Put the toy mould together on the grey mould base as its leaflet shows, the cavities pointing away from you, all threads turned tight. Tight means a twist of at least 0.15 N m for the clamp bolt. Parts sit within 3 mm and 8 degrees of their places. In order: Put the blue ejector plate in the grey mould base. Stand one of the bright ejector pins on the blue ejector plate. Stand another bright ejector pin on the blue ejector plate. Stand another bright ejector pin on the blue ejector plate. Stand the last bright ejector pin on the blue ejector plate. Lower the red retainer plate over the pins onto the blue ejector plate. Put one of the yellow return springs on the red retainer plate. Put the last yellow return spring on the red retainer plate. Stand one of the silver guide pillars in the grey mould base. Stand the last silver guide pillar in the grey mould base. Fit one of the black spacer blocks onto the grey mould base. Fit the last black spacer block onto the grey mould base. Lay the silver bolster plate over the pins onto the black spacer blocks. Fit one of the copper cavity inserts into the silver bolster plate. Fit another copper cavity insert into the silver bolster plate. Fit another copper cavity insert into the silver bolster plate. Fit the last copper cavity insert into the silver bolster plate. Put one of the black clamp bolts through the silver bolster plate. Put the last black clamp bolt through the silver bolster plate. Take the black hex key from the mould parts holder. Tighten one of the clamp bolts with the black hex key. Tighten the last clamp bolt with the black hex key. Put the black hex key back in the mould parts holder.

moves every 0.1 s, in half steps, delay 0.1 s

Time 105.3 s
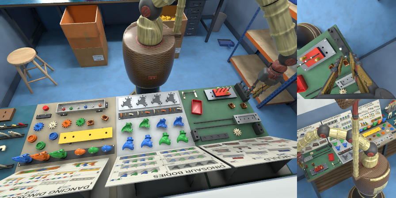C555 R663676387500600501593501464024e589542423

hold
R497496502499500498476
hold
hold
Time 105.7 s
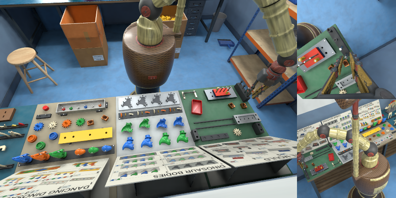C555 R663676387500600500593500464024e588541423

hold
hold
hold
hold
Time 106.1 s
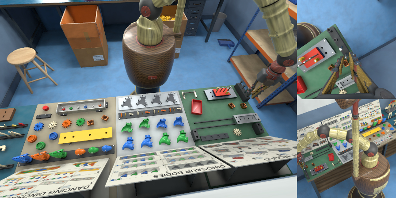C555 R663676387500600500593500464012e588541423

hold
hold
hold
hold
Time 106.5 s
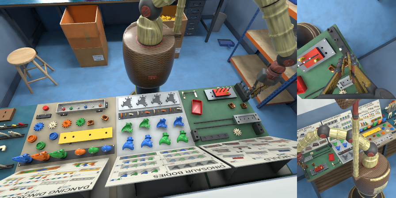C555 R663676387500600500593500464009e588541423

hold
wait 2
R498474501
R498452501
R498432501
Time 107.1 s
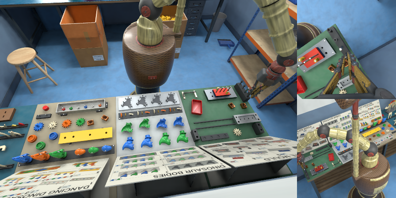C555 R663674387500600500593500464008e587539424

R491430502
R461440504501504502500
R426456508501506502500
R400476510500508500500
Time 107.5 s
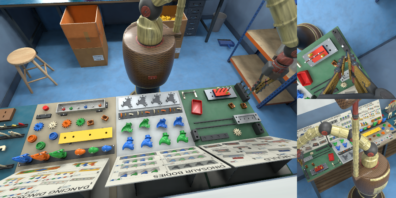C555 R659662388500600500593500463008e580528426

R390486510500508500500
R388498511500508503500
R390502510500508503500
R391506511500510503500
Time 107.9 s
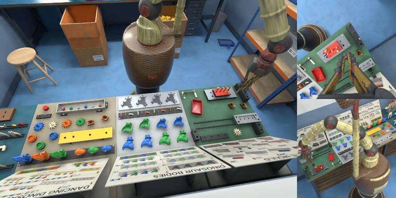C555 R637660389501600500591499458008e568518427

R390508510501510502500
R396512510501508502500
R407516509500506500500
R438524507498504501500
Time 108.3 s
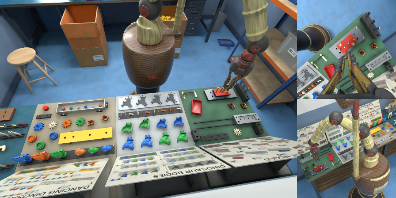C555 R615663391501600500588499452008e559512427

R469528505
R492520503
hold
hold
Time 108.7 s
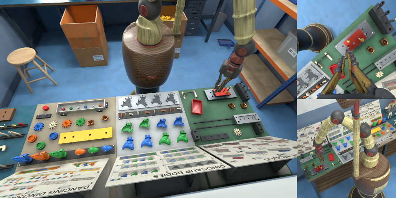C555 R610669391500600500587500451008e559514426

hold
hold
R498496501
hold
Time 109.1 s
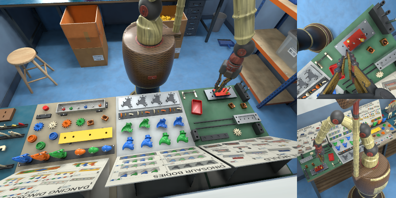C555 R609668391500600499587500451008e559514426

R500498500
hold
R498496501
hold
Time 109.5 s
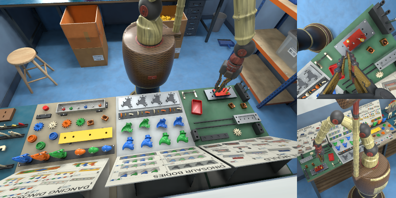C555 R610668391500600500587500451008e559514426

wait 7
R497510502
R497524502
R497526502500502497500
R500516500
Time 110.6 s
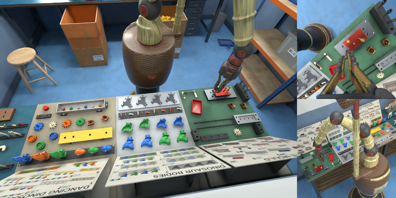C555 R609672391500600500587500451008e561516425

R497512500499500498500
R497512502
R497512502
R498510501
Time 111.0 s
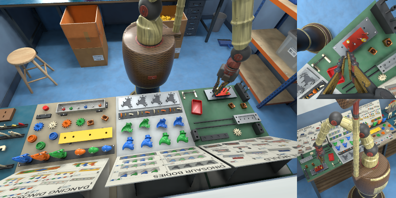C555 R609675391501600499587499450008e562518424

hold
hold
R497500502500500500510
R497500502500500500507
hold
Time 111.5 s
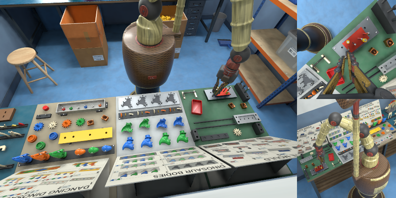C555 R610677391501600500587499451008e563519423

hold
hold
hold
R497492502
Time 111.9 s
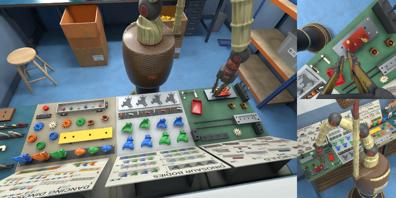C555 R610677391501600500587499451016e563519423

R497476502
R503458500
R527448503500496500500
R552454506500492500500
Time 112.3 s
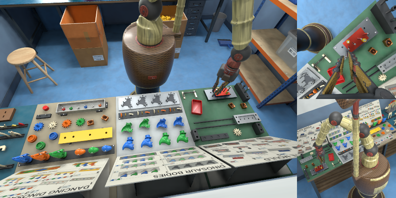C555 R610672391501600500587499451016e561515426

R582468506500488500500
R596484508501486502508
R604490510500486500500
R603494511500486500500
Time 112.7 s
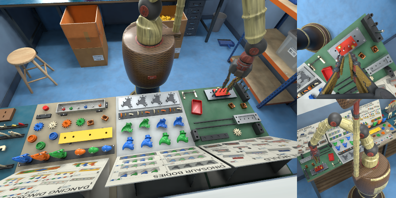C555 R627667393500600500591500458016e569519428

R600492510502484499500
R600494510502484499500
R594494510500486497500
R587496510499488498500
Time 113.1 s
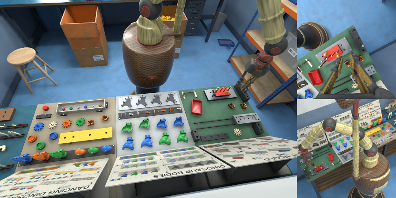C555 R649666394499600500595501469024e580528429

R566494508499490498500
R544496505500494497500
R520494503
hold
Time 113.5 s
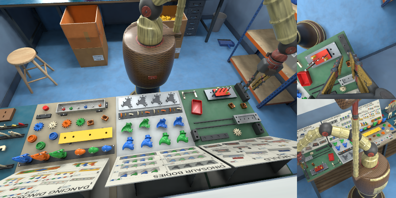C555 R662666396500600500597500474024e585532429

hold
hold
hold
hold
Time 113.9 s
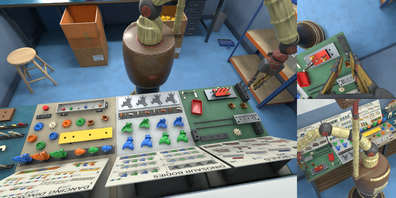C555 R662666396500600500597500474024e585532429

hold
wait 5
R497514502498498501500
R497530502
R497538502
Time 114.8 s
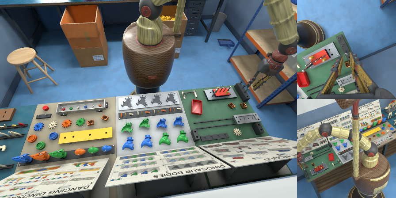C555 R662670396500600500597500475024e586534429

R500530500
R497526500
R496520501
R497512502
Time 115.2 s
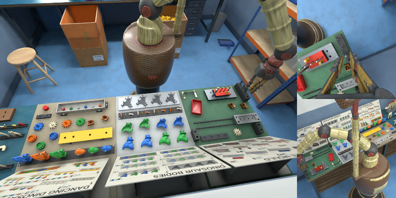C555 R662676396500600500597500475024e588538428

hold
hold
R497496502500500500476
hold
hold
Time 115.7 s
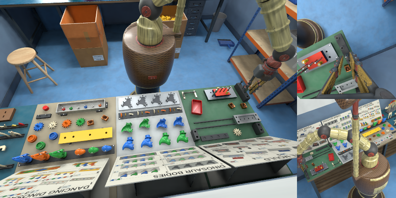C555 R662677396499600500597501475023e588539428

hold
R498494501
hold
hold
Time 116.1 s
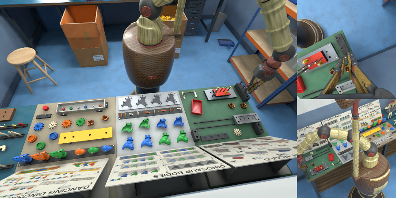C555 R662676396500600500597500475009e588539428

hold
hold
hold
hold
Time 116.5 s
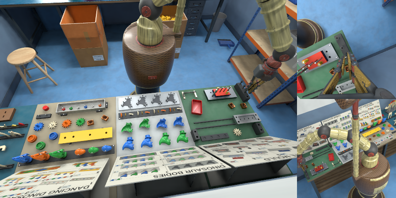C555 R662676396500600500597500475008e588539428

hold
R497476502
R497456502
R497438502
R491440502
R463458500501502502500
